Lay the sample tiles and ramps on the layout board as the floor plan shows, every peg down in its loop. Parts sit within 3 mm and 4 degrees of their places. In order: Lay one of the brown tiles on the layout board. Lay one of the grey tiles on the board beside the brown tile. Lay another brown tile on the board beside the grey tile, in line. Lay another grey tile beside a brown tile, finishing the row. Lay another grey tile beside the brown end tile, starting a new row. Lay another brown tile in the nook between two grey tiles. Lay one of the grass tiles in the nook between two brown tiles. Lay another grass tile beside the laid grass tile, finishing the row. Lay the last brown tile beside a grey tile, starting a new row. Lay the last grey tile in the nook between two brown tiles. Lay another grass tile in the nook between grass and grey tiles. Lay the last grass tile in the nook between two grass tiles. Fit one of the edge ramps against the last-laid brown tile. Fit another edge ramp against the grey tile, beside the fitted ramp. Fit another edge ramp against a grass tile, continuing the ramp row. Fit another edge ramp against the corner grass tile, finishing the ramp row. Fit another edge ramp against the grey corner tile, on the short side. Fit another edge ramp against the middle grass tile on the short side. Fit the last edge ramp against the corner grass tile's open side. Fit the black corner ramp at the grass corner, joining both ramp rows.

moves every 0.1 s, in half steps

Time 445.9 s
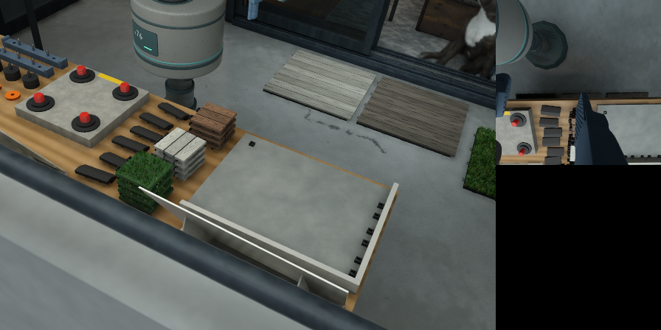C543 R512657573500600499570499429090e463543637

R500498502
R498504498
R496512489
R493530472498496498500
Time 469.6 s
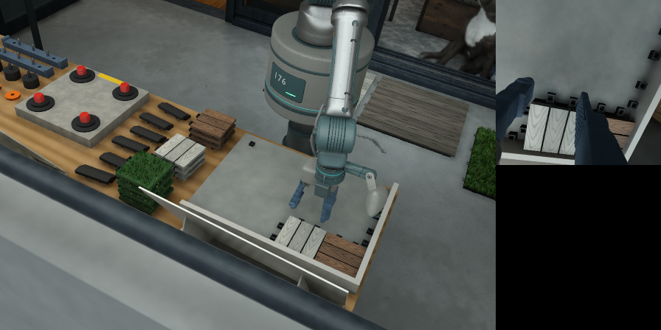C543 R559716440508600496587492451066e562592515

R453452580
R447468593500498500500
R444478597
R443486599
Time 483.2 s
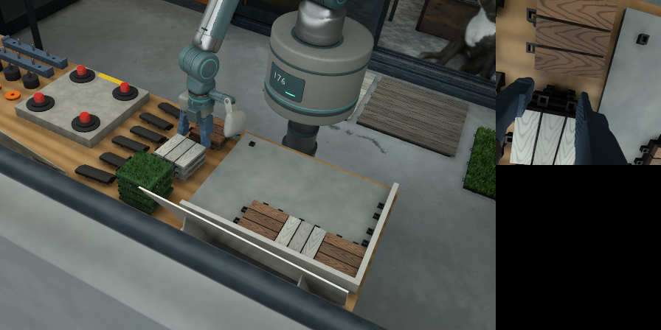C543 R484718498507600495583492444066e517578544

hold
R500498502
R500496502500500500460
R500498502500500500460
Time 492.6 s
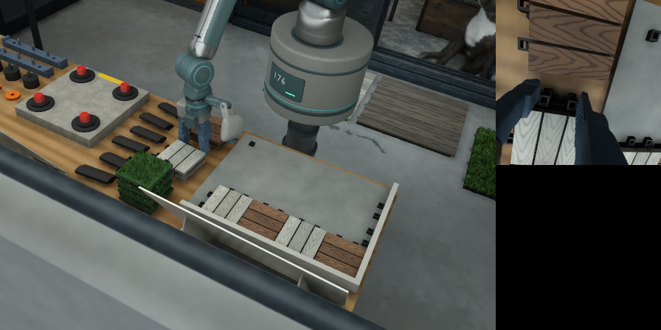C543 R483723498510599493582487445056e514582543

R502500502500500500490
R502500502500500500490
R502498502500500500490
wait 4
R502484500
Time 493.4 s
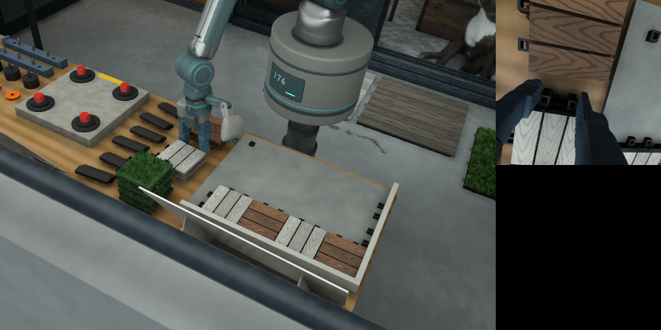C543 R484723498511599493582487445056e514582543

R506470499
R529460487
R558460477
R583470464
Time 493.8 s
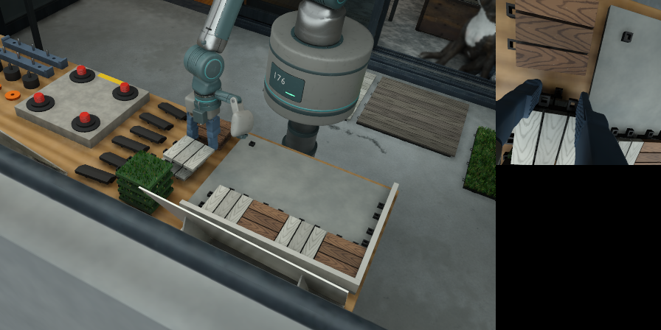C543 R492716494510599493582488445056e520577543

R600484457500498500500
R607494454
R607496454498496500500
R605496454
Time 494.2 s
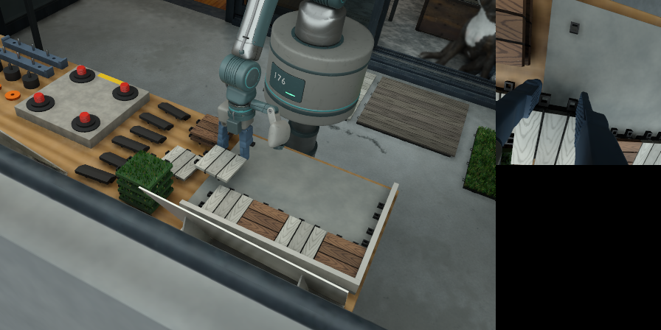C543 R514715484510599494584488446056e532574537

R607496456
R607496456498498500500
R605496456498496500500
R605496454
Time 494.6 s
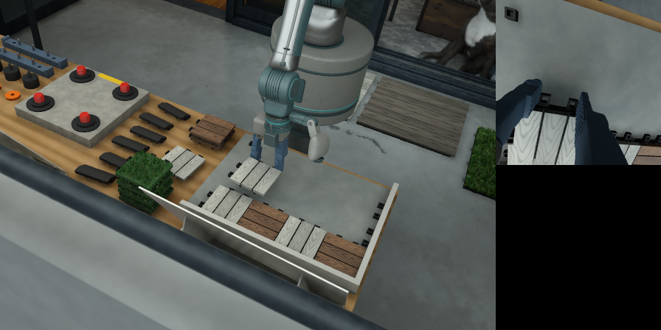C543 R536715474510599494584488448056e545574532

R605496454
R605498456498498500500
R605496456498496500500
R605496456
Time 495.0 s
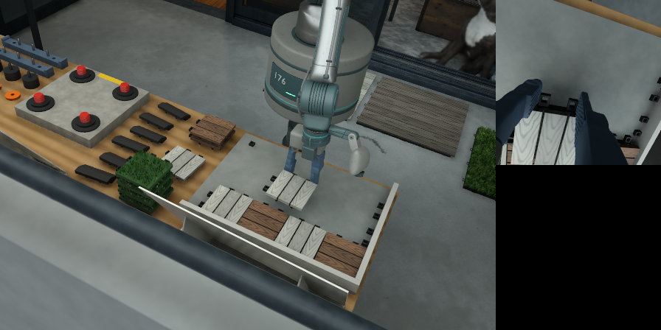C543 R555715465510599494585488449056e558576527

R605496454498498498500
R607498454498496498500
R605496456
R600496459
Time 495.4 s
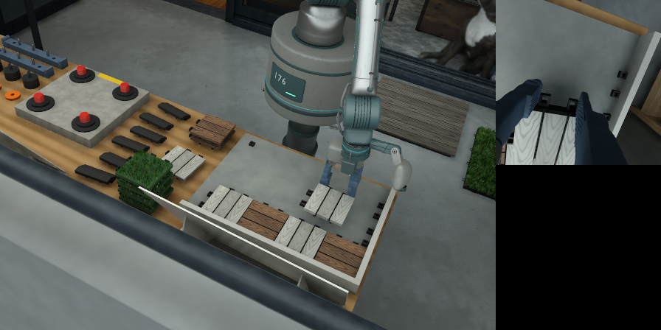C543 R581715454511599494586488451056e571581522

R589496461498498500500
R564502474
R538506485
R513504496
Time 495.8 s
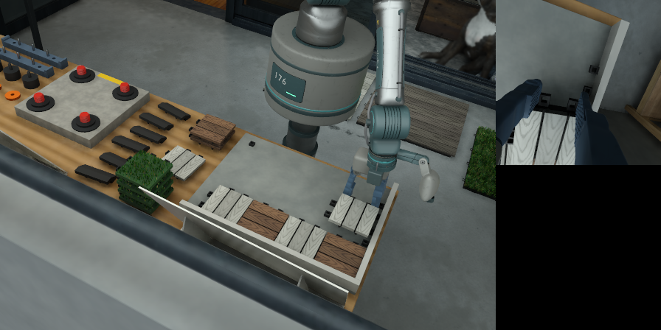C543 R593716448511599494587488451056e579586519

R502498500
R500496502
hold
R502500502
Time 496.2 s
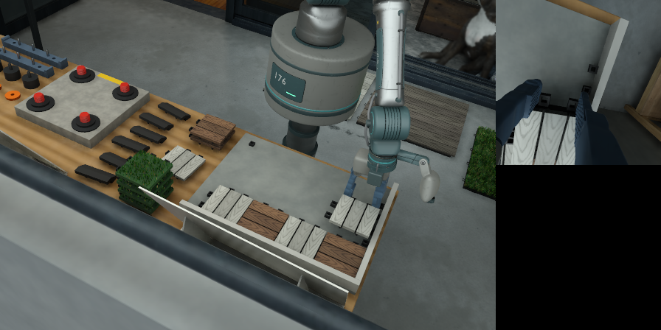C543 R593716448511599494586487451056e579586519

R502512498
R505526495502502500500
R505530495504502499500
R505524497
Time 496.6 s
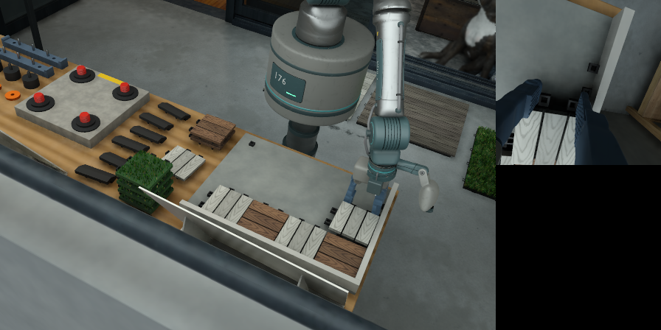C543 R594722447512599496586488450056e580591516

R500514500
R500506502500500500510
R500502502500500500500
hold
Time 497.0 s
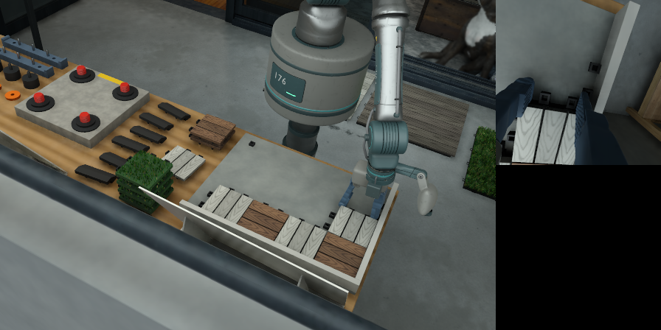C543 R594724446512599496586488450066e580593515

hold
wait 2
R503486507
R504472509
R494452517
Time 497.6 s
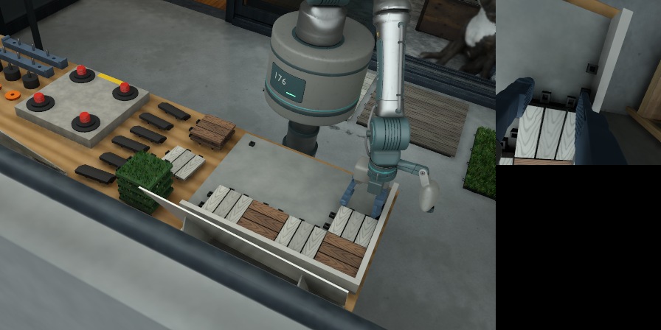C543 R594720447512599496586488450066e580591516

R476440528
R451446549
R430462565
R419478576
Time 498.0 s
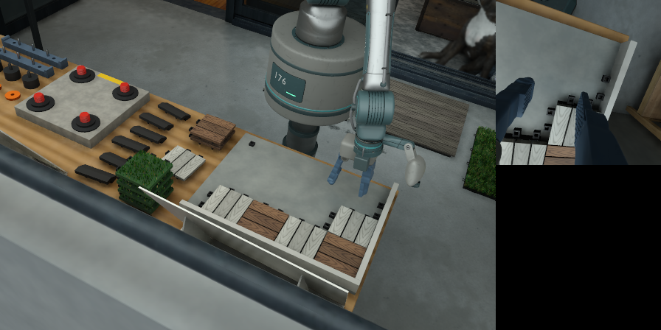C543 R583711458512599496586487450066e574579524

R417488579502498502500
R419494580
R417496579502498502500
R417498579
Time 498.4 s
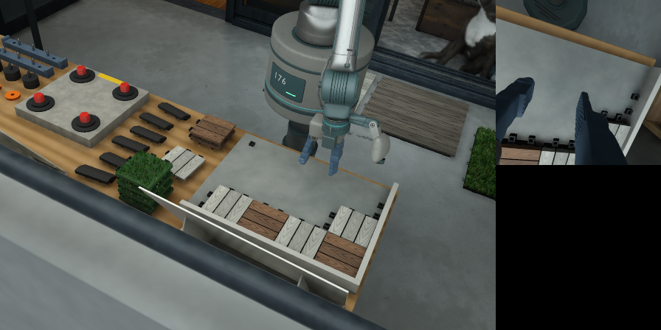C543 R566711474511599496587488452066e565571531

R417498579501498504500
R417498579
R417496579
R417496579
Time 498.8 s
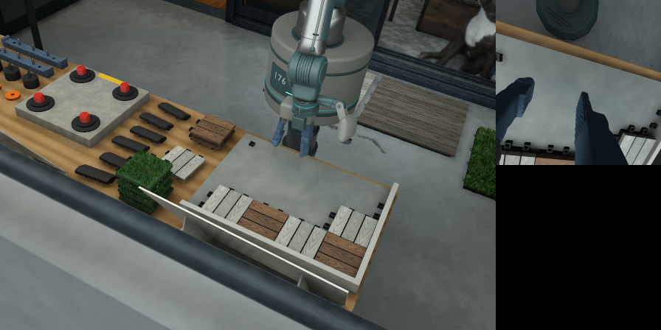C543 R548710490510599496587489452066e555565538

R417498579500498502500
R417498579
R417498579501500504500
R417498579
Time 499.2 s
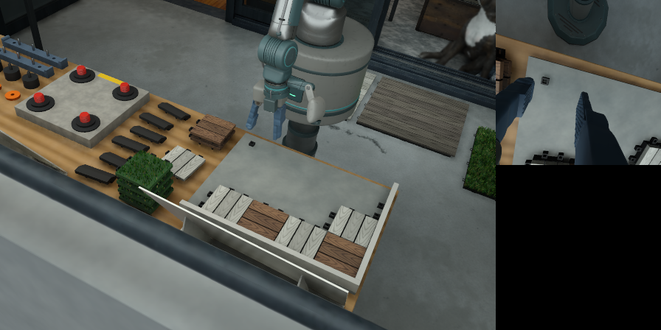C543 R531711507509600496588490453066e544562546

R417498579501498504500
R415498579
R417498579
R422498574
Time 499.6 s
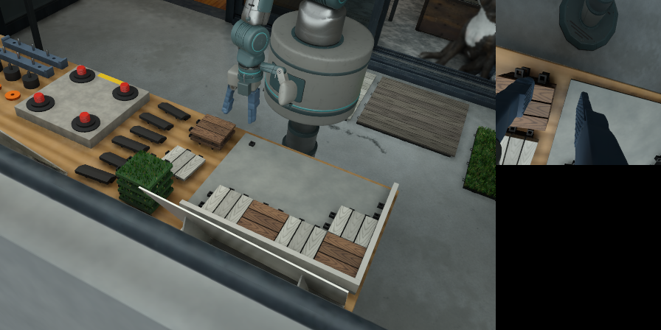C543 R514710523508600496588491454066e533560555

R429500567
R450506547
R472512527
R490510510502498502500
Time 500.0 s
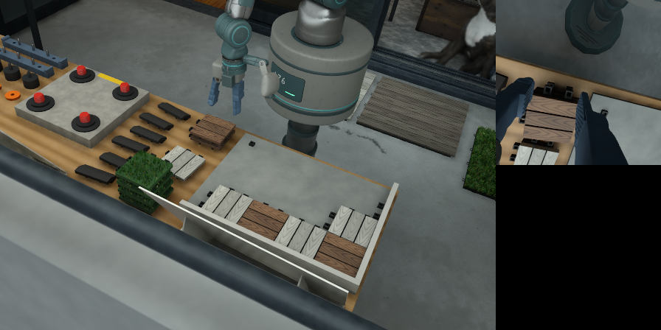C543 R504712532508600496588491454066e526561560

hold
hold
hold
R500508500
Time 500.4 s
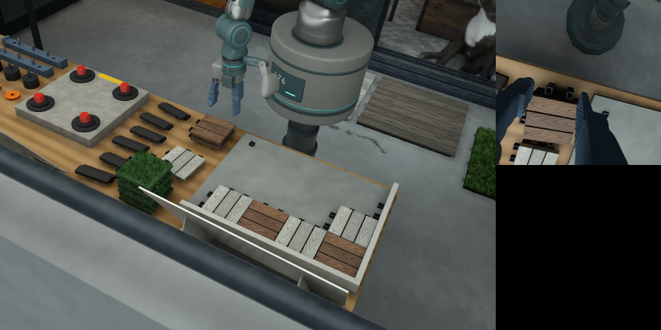C543 R504713532507600496589492454066e525561560

R500522500
R500538500
R500546502
R500540502
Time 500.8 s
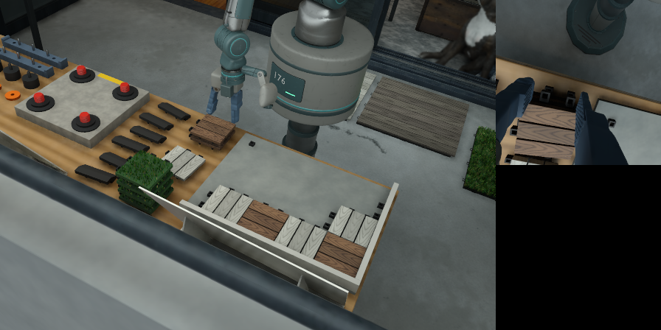C543 R504721532507600497589492454066e521566555

R498524502
R498512502
R498506500
hold
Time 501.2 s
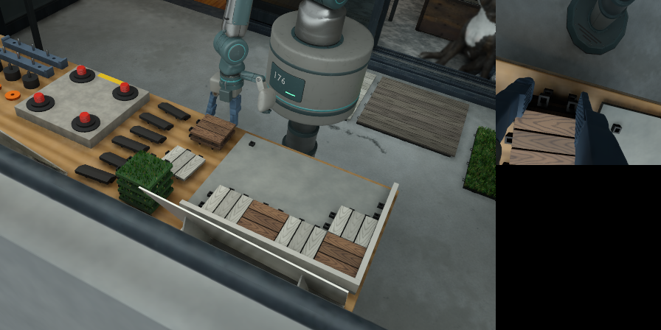C543 R503724531507600496589492454066e518570553

R500498500
R500498502500502500460
R502498502500502500460
R502498502500500500460
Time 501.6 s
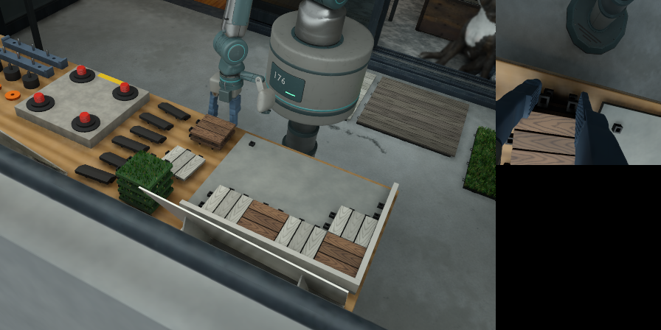C543 R503724531507600496588492454056e518570553

R502498502500500500460
R502498500500500500490
R502498500500500502490
R502498500500500500490
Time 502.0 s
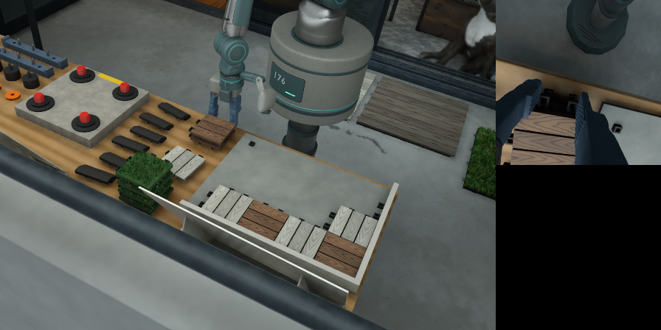C543 R503724531507600496588492454056e519570553

R502498502500500500500
R500498502
hold
hold
R502486500
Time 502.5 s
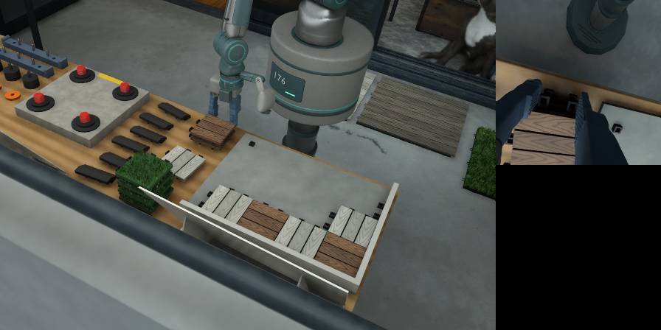C543 R503724531507600497588492454056e518570553

R504472499
R517462485
R535460466
R556472444
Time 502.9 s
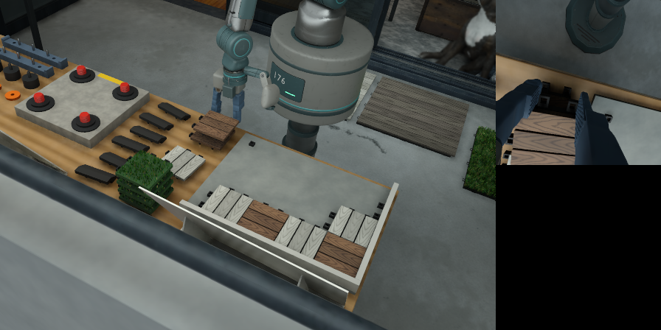C543 R506718528507600497588492454056e524565554

R569484430
R575492423
R577494424498502500500
R576498426
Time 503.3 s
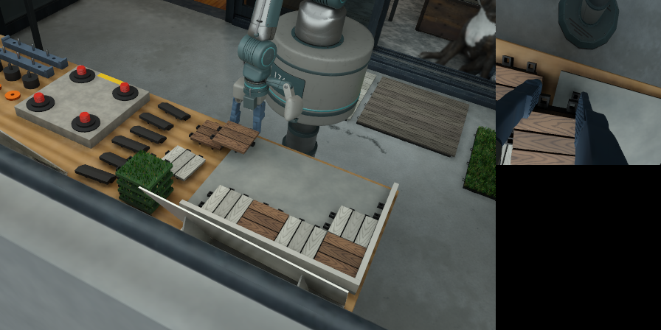C543 R521716512506600497588493453056e536565546

R577498424
R577498424
R575498423
R574498425496502497500
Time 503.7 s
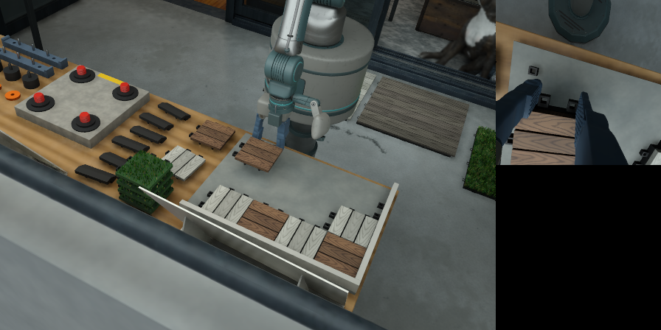C543 R537716496506600497588493453056e547568538

R574498425
R574496425498502500500
R575496423
R577498424
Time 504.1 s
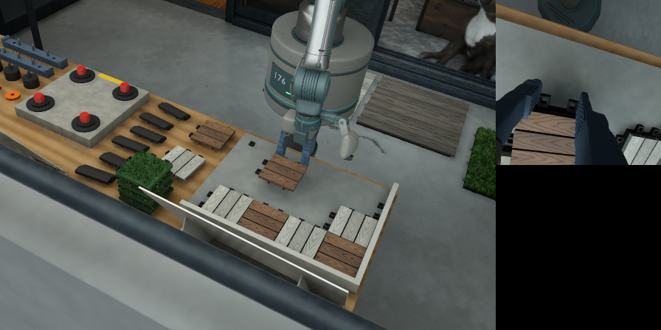C543 R551716482507600497587493451056e558572531

R574498425
R569498430496502497500
R561498439
R543502458
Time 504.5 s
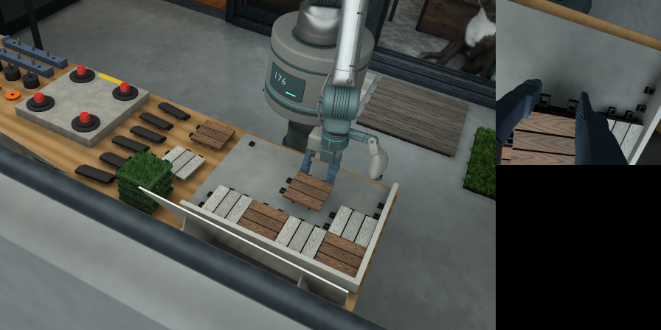C543 R567716464507600497587492451056e566578525

R525506478
R510504492
hold
hold
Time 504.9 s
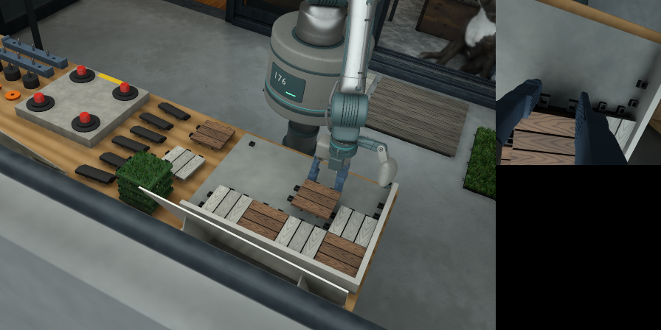C543 R571718461508600496587491451056e568580523

R499496504500500502500
hold
hold
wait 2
R497496504
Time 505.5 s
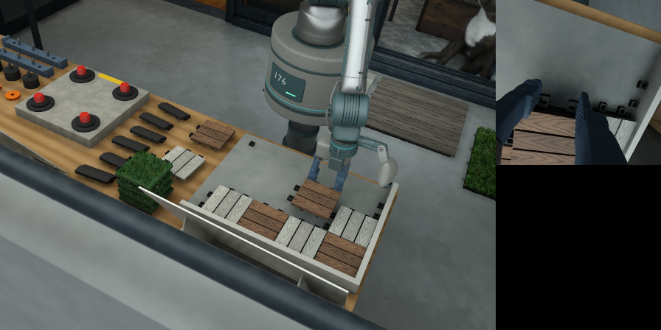C543 R571718461507600496587492451056e568580523

hold
hold
hold
R502502498
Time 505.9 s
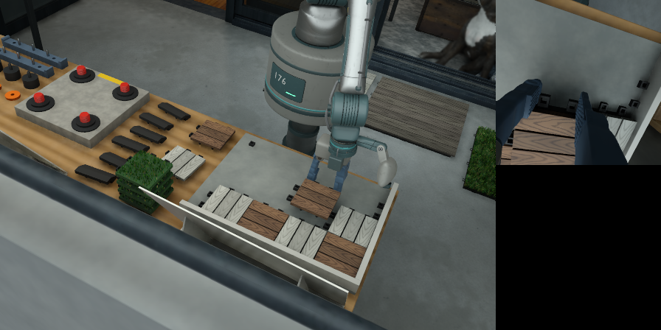C543 R570718461507600496587492451056e568580523

R503510495
R506522491
R506526489
R503522495498502500500
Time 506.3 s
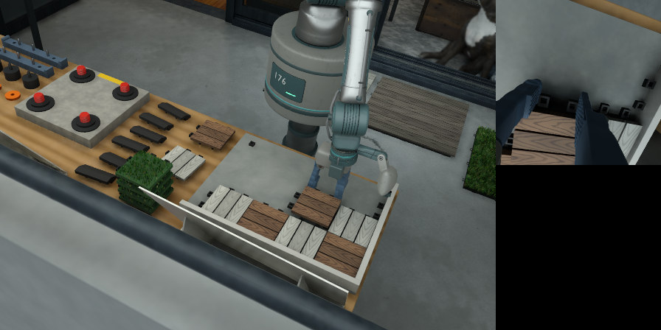C543 R572723458507600496587492451056e568584520

R500512500
R500508502
R500506502500500500510
hold
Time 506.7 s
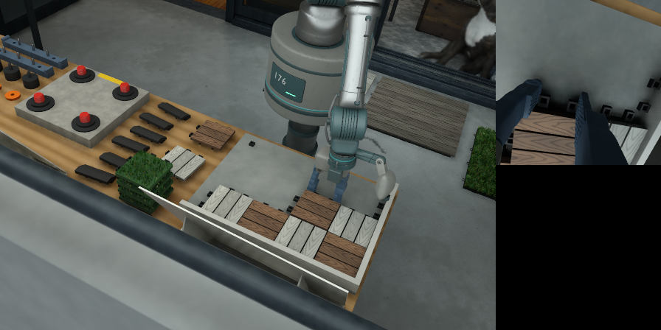C543 R571726458508600496586491450059e568586519

hold
hold
hold
R502498502
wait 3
R503484505
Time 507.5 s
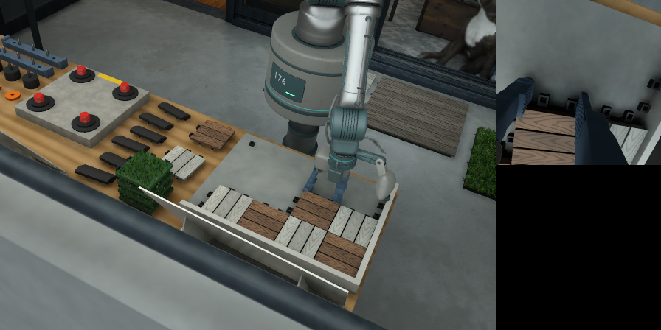C543 R572726458508600496586491450066e568586519

R503468507
R490444508
R470432508
R439432508
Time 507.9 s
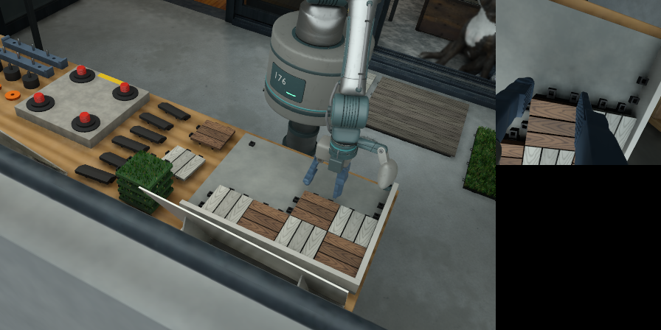C543 R569716459508600496586491450066e567579523

R413444509
R398456512
R393468513
R391476513500498502500
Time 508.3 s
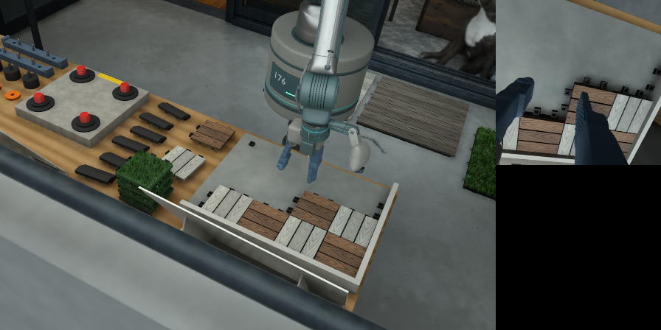C543 R549707461508600496586491450066e556574529

R392480511
R391480513
R391482513
R389482512
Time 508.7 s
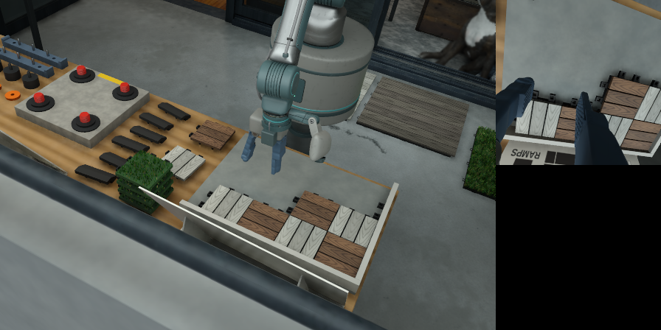C543 R526703464508600495587491451066e545574532

R391482513
R391482513
R391482513
R389482512
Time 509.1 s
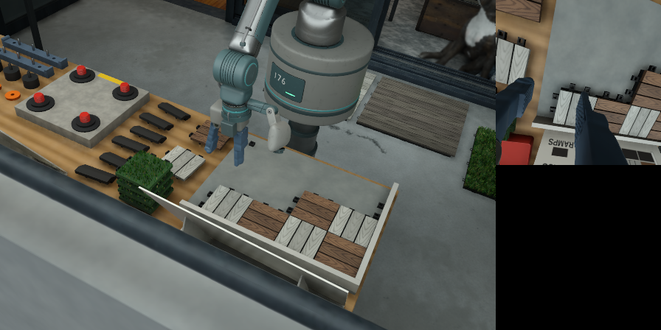C543 R506700466507600496587491451066e533577534

R389482512
R389484512500498502500
R391484513
R400484512
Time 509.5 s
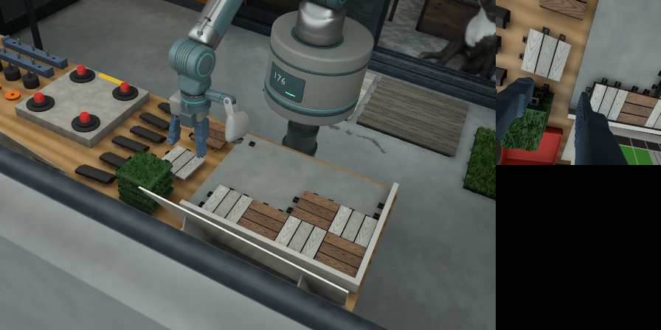C543 R480697468507600496587492452066e522582536

R410486510
R437496508
R466506507
R489506504
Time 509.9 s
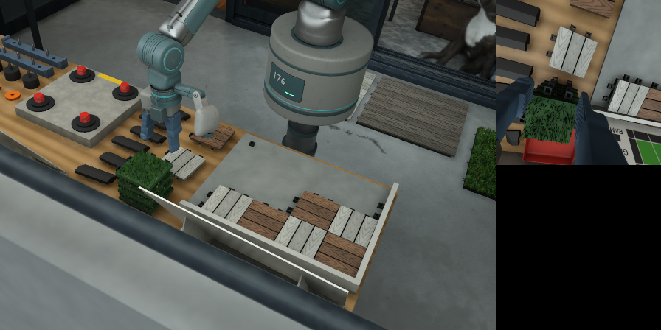C543 R465696470507600496587492452066e515588537

hold
hold
R502496502500500500500
hold
R500498502
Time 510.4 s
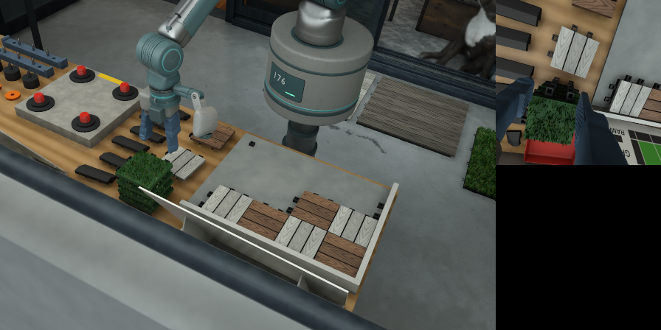C543 R465696470507600496587492452066e515588537

R500500502
R500508500
R500520500
R500536498
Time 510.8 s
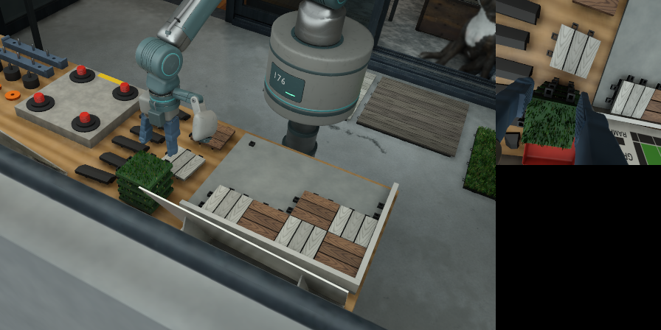C543 R465700470507600496587492452066e514590537

R500546498500502500500
R500540500
R500526502
R498512502
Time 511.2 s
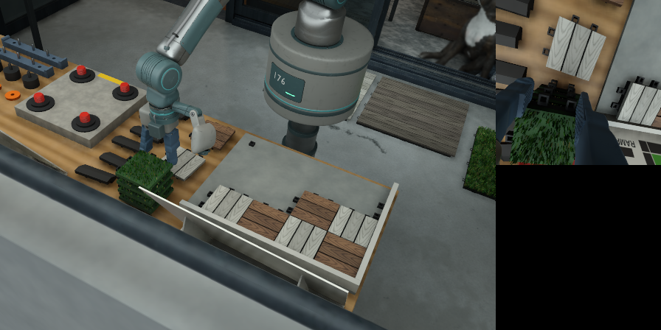C543 R464707469507600496587492451066e512595534

R498506502
hold
hold
R502496502500500500460
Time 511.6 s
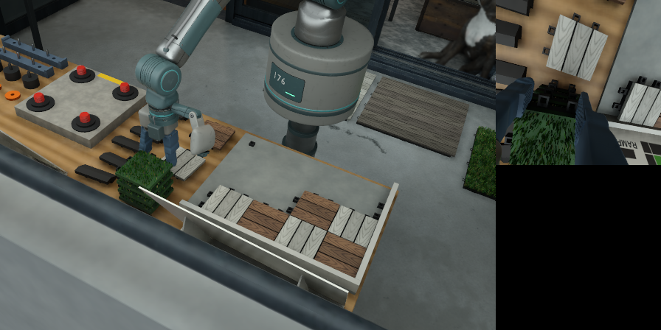C543 R464708469507600496587492451066e512596534

R502496502500500500460
R500498502500500500460
R500498502500500500460
R502498502500500500490
R502498502500500500490
R502498502500500500490
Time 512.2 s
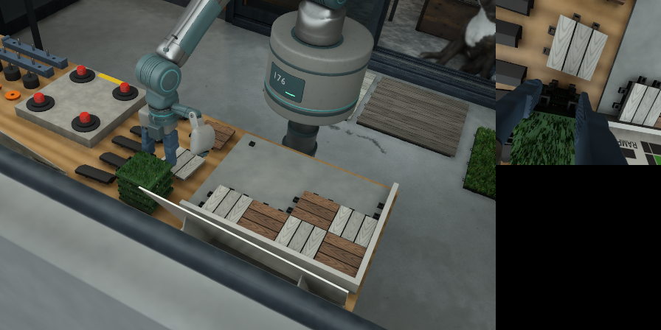C543 R464708469507600496587492451056e512596534

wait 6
R504500503
hold
hold
R502488502
R505476503
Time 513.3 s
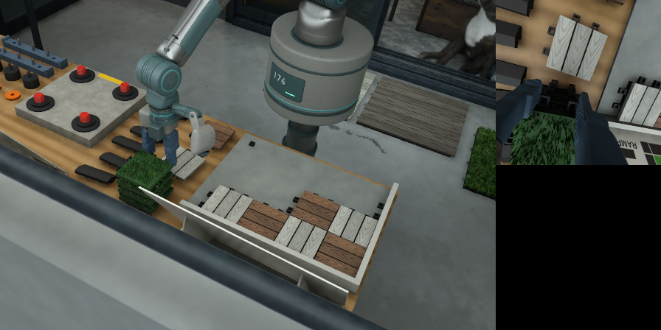C543 R464708469507600496587492451056e512596534

R526470503
R552476504
R579486504
R599496506
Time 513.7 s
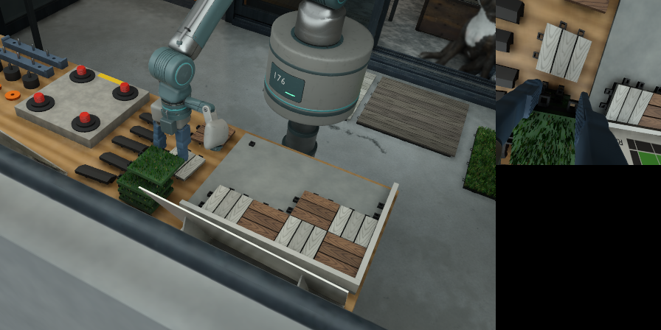C543 R474704469507600496587492451056e518588535

R609502508
R611504508
R611504508
R610504510
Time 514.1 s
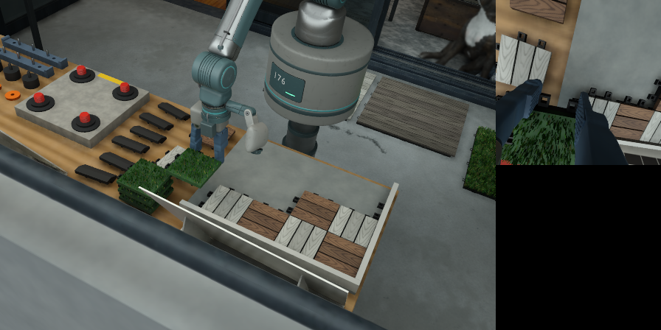C543 R497705470507600496587492451056e529579534

R610504510
R611504508
R611504508
R609504508500498500500
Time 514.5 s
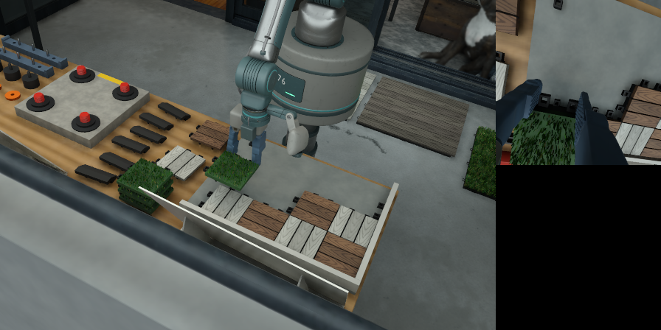C543 R520707471507600496587492451056e541574534

R608506510
R608510510
R596524509
R578538508
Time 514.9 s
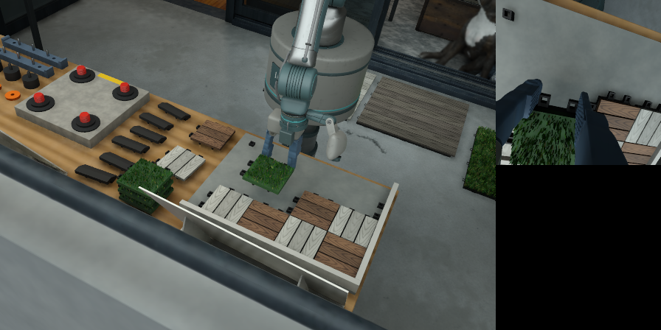C543 R542710472506600497587493452056e553572532

R546540505
R520530504
R505514503
R501502504
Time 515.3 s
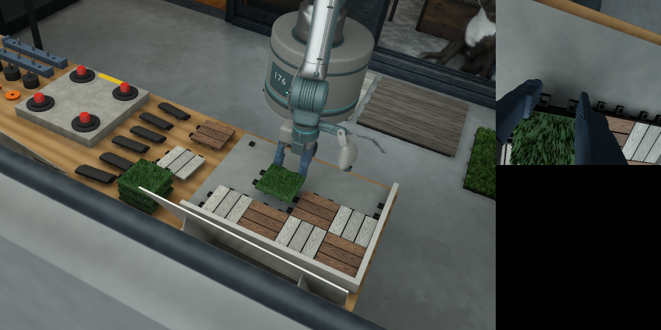C543 R549717472507600497587492452056e555576528

hold
hold
hold
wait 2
R498496502
